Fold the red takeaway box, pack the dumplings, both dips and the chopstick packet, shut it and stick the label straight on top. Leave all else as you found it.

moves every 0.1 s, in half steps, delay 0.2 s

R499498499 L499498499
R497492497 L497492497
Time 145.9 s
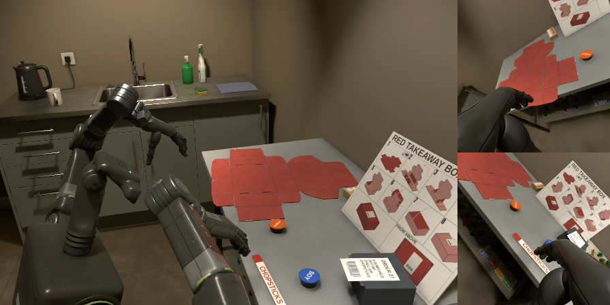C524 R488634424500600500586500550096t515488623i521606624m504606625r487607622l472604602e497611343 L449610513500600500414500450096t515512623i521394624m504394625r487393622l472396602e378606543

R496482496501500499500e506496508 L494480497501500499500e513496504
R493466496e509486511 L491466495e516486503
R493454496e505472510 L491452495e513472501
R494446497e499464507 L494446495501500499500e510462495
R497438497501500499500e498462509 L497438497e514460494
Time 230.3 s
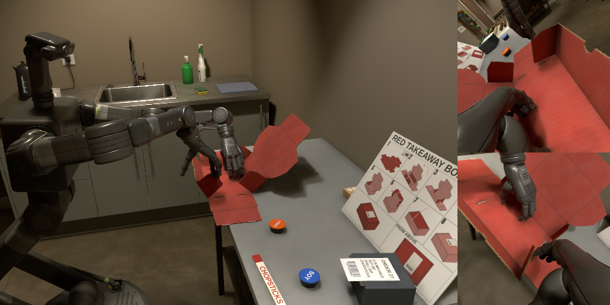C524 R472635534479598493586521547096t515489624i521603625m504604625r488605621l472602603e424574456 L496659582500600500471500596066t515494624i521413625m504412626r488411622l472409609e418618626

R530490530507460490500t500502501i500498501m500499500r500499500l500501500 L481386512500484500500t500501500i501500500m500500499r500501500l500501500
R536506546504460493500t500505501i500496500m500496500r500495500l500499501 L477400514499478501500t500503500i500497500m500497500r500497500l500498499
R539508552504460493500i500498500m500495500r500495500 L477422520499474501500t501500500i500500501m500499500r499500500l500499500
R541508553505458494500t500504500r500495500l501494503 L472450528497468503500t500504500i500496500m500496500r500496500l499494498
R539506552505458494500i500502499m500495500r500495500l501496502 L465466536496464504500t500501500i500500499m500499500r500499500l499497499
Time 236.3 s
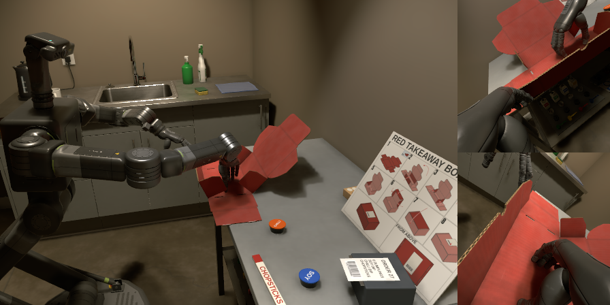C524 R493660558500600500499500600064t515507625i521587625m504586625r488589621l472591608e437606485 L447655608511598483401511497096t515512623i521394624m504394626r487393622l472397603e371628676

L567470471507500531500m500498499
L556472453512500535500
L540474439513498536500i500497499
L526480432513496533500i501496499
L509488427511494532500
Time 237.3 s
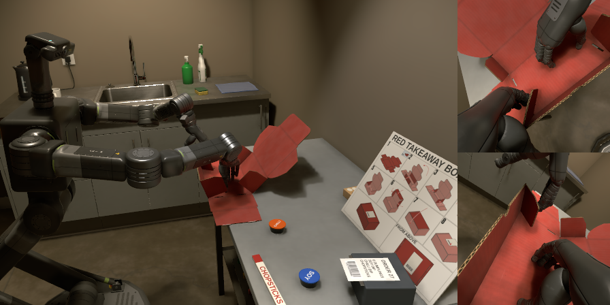C524 R493660558500600500499500600065t516507624i521587625m504587625r488589621l472591608e437606486 L461647586464593495408464489096t515512623i521393623m504393625r487393622l472397603e411618645

L491504489i501504502e501494499
Li501506502e500498500
Li501506502m500501501
L500498500i501506501
L505480513501508496500i501505501
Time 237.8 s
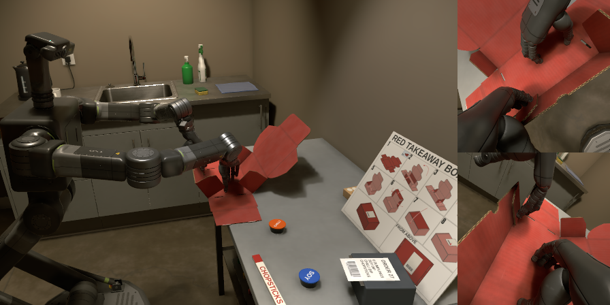C524 R493660558500600500499500600065t516507624i521587625m504587625r488589621l472591608e437606486 L458649582460592494410460486096t515512623i521395624m504393625r487393622l472397603e411616645

L510462528501516490500i500506502
L506446546498524482500i499507502
L500442557495530479500i499507502
L490444556495534479500i500501500
L487450547495536482500i500492498
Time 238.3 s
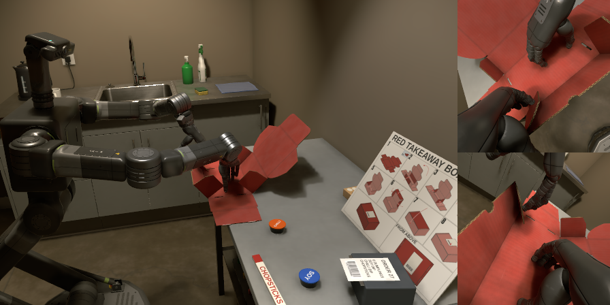C524 R493660558500600500499500600065t516507624i521587625m504587625r488589621l472591608e437606486 L459641590469595498405469500096t515512623i521404627m504394626r487393622l472397603e407612652

L484454542495532482500i500490498
L485462540493526480500
L488480540489506479500i500497499
L493500540482488478500
L496512540478476477500
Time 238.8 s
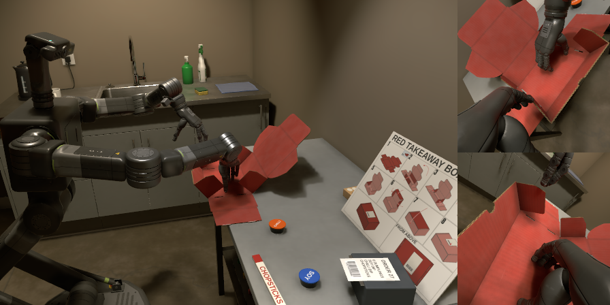C524 R493660558500600500499500600065t516507624i521587625m504587625r488589621l472591608e437606486 L457631601486599498404486523096t515512623i521396625m504394626r487393622l472397603e396611665

L496514537478474477500
L496512537478474477500
L496512534478476480500
L497508521487484488500
hold
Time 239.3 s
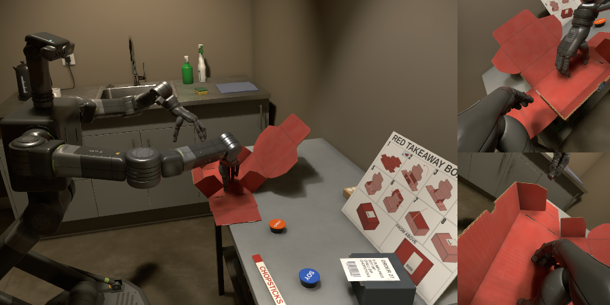C524 R493660558500600500499500600065t516507624i521587625m504587625r488589621l472591608e437606486 L457634609505598480400506505096t515512623i521395625m504394626r487393622l472397603e378617676

hold
L501498496500500500500
L501498499
hold
hold
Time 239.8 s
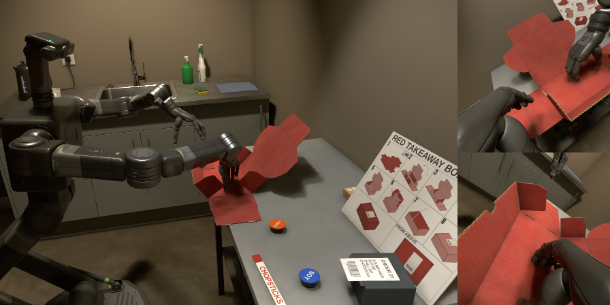C524 R493660558500600500499500600065t515507624i521587625m504587625r488589621l472591608e437606486 L456635611510596476401510500096t515512623i521395625m504394626r487393622l472397603e376617677

hold
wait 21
L493524496498488490500
L483546495493476480500
L476560491493468475500
L477558493492468473500
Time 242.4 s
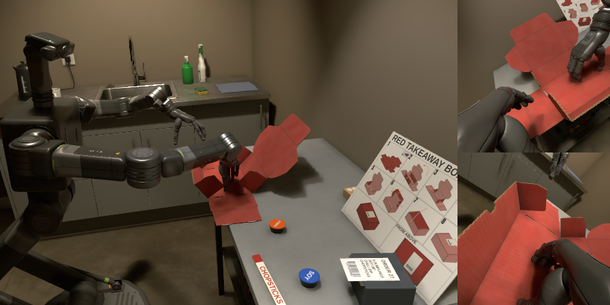C524 R493660558500600500499500600065t515507624i521587625m504587625r488589621l472591608e437606486 L455639611518595475402516492096t515512623i521395625m504394626r487393622l472397603e372620678

L478558491492468473500
L478560491492468473500
L480558490493468475500
L480560490493468475500
L483564492493470475500
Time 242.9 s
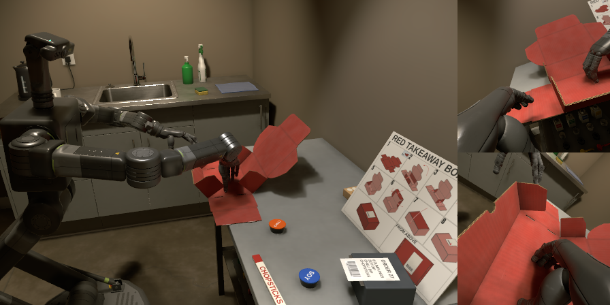C524 R493660558500600500499500600065t515507624i521587625m504587625r488589621l472591608e437606486 L450655609547585477415536462096t515512623i521395625m504394626r487393622l472397603e363632676

L485568492495474476500
L494574495497484486500
L504576496
L518560501501498499500
L528538501
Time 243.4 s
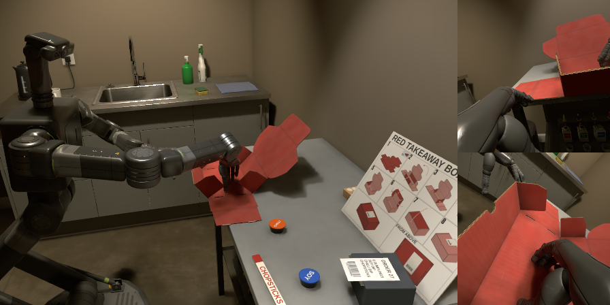C524 R493660558500600500499500600065t515507624i521587625m504587625r488589621l472591608e437606486 L449670609560578482427545449096t515512623i521395625m504394626r487393622l472397603e356647669

L540516504
L541500505499500499500
L527480506493500499500e516490506
L512462505486502495500t500499500i500501500m500502499r500503500l499500500e504478517
L503446506480510495500
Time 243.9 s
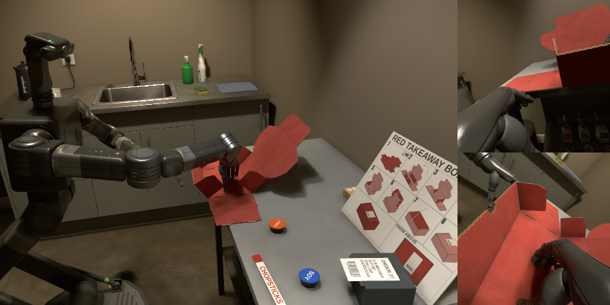C524 R493660558500600500499500600065t515507624i521587625m504587625r488589621l472591608e437606486 L456675610561577481427544448096t515512623i521395625m504394626r487393622l472397603e358649667

L502438507476520500500t500497501i500501500m500501499l500501501
L500438508476530505500m500501500r500502500
L500444508479534508500t500497501i501497499m500502500l500501501
L503450508483536509500t500494501i501494498r500503500
L506452508486538512500t500490502i501496499m500502500r500503500l500502501
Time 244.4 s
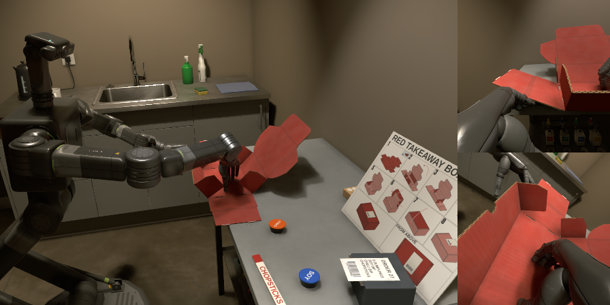C524 R493660558500600500499500600065t515507624i521587625m504587625r488589621l472591608e437606486 L456662611554573457418534454092t515509624i520404627m504398625r487397622l472398604e355635677

L508456510491540513500t500485503i501498500m500503501
L508458510495538514500t500487502i501499500m500504501r500503500l500501500
L506464508496534513500t500484501i500503501m500505501e514424518
L506466508498530511500t500485500i500505501m500504500
L506470508499530510500t500492499i500502500r500502500l499498499
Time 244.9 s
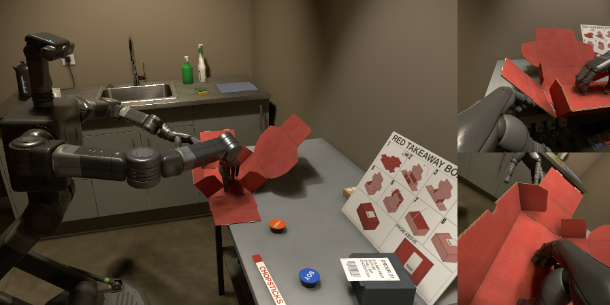C524 R493660558500600500499500600065t515507624i520587625m504587625r488589621l472591608e437606485 L457652612527574438404520482067t515488627i520408628m504404626r487401622l473405607e356616683

L509468505503532508500t500494499i501502500m500503500l499498499
L511466502505534507500t500500499i501500499m500502500r500502500l499499499
L513462501509536508500t500503499i501497498
L514462499510538507500t500513498i502496496m500506499r500509500l500504502
L516460501512540508500t500517499i502492496m500501500r500503500l500499500
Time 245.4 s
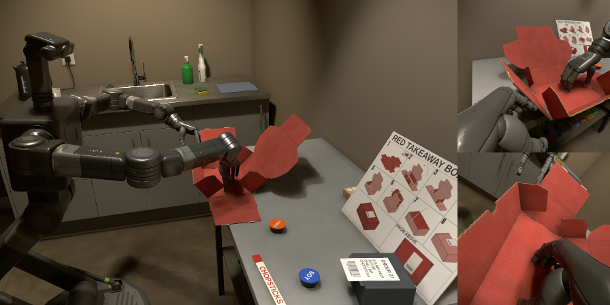C524 R493660558500600500499500600065t515507624i520587625m504587625r488589621l472591608e437606485 L458645614506577436401513506055t515482626i520415629m504407626r487404622l473407608e362609684

L516460501512540508500t500513499i502491495m500501500r500502500l500499500
L517458499513540506500t500508500i502490497m500497500r500498500l500497499
L518462495516540503500t500503500m500499500
L524466492520538499500t500501500
L528468487521536495500t500499500i500499500m500501500r500501500l500501500e568480467
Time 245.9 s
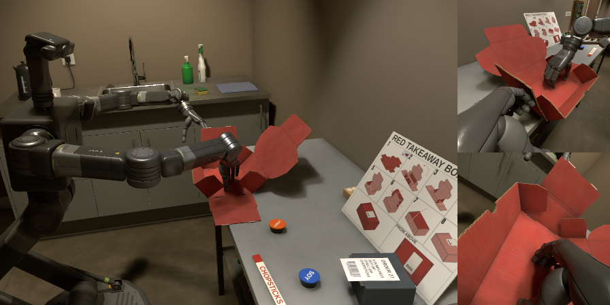C524 R493660558500600500499500600065t516507624i521587625m504587625r488589621l472591608e437606485 L461636615482583447409505540077t515499625i522405623m504408626r487407622l473406607e377609678

L530468484521534492500i500501501e563474466
L532468483522534490500i500503502m500501500
L542470487521534489500t500498500i499506502r500501500
L550472486518532489500t500499500i499503502l500502501
L531484490
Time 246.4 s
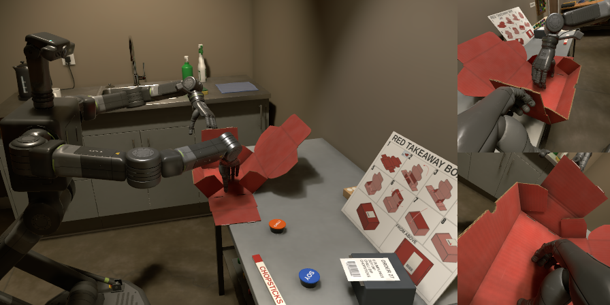C524 R493660558500600500499500600065t516507624i521587625m504587625r488589621l472591608e437606485 L470628613475593472427501568072t515497625i521410625m504409626r488408622l473407608e393603669

L498496496503502500500t500501500i500498500m500499500r500499500l500501501
L469512507493484505500l500498500
L458522510485472508500i501497500l500497499
L457528512479466511500t500501500i501497500
L464528510478464510500t500502500i501496500m500499500r500499500l500498499
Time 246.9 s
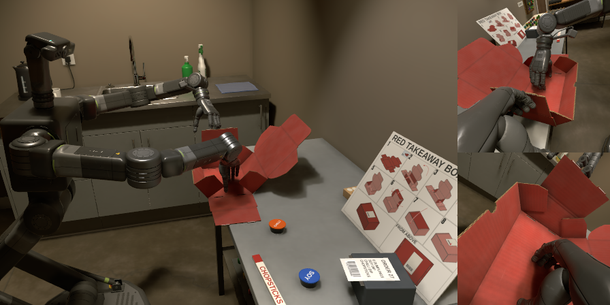C524 R493660558500600500499500600065t516507624i521587625m504587625r488589621l472591608e437606485 L468630614475591467422502563074t515498625i521408626m504408626r487408622l472406608e392604669

L468528509478464510500
L469530507479464508500t500502500i500497499m500498500r500498500l500498499
L473532506482464502500
L479534500484462497500t500502500i500497499m500497500r500497500l499496498e433504529
L484536494487462494500
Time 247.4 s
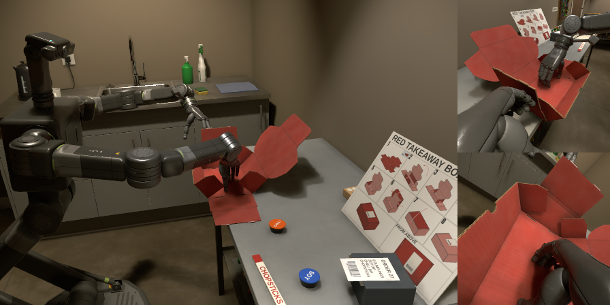C524 R493660558500600500499500600065t516507624i521587625m504587625r488589621l472591608e437606485 L461636615483583447408505538079t515500625i521405625m504407626r487406622l473407608e376609679

L484536494488462492500t500502500i500497500m500497500r500497500l499496498
L484538494488460492500
L484536494488460492500t500503500i500497501m500498500r500498500l499495498
L487532491491464492500t500502500i500498500
L488528489494470492500l500496498
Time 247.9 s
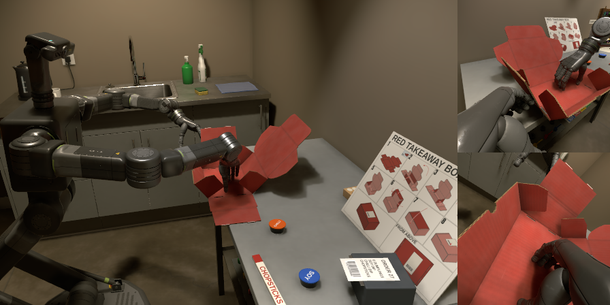C524 R493660558500600500499500600065t515507624i521587625m504587625r488589621l472591608e437606485 L458646614510576436401515502087t515504625i521400625m504403626r487402622l472404607e362609684

L491524489497472492500t500502500i500499500m500498500r500498500l500497498
L494526489500472492500e481540497
L495526490502470489500e483556492
L495528490504466487500t500501500i501499500m500498500r500498500l499496498
L497530489502464486500t500501500i501500500
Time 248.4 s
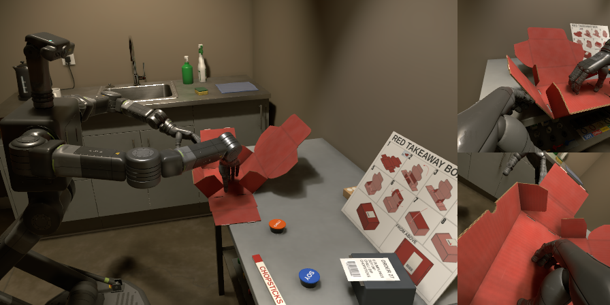C524 R493660558500600500499500600065t515507624i521587625m504587625r488589621l472591608e437606486 L456652612529574439404521480092t515506625i521398625m504401626r487400622l473404606e356615684

L498534487505462486500t500503500i500499500m500497500r500497500l499494497
L499540489512462487500t500501499i499500500l500496498
L492540488516464488500t500503499i500498499m500496499r500496499l500495497
L478536485515470489500t500501500i500501500m500499499r500500499l500498499
L461516486514482497500t500504499i500497499m500497500r500497500l499496498
